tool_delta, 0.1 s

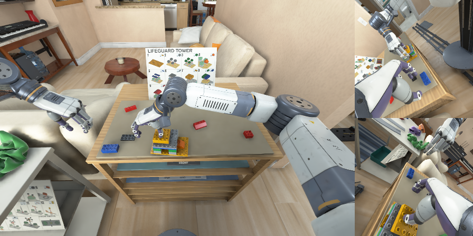R -111 416 325, 0 100 0, -100 0 9, 72, tips 15 3 124, 24 89 125, 6 90 126, -10 41 66, -21 40 59. L -352 357 307, 0 100 0, -100 0 0, 43, tips 15 -18 124, 24 -76 126, 7 -76 125, -10 -41 66, -21 -40 59. Base. Head 0 45. Camera 521, 0 71 71, 100 0 0

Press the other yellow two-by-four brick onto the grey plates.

R500500518500500500499t500501500m500500500r500500500l500499501 L500500501500500500499t500501500i501499500m500500500r500500499l500500500 B500500500
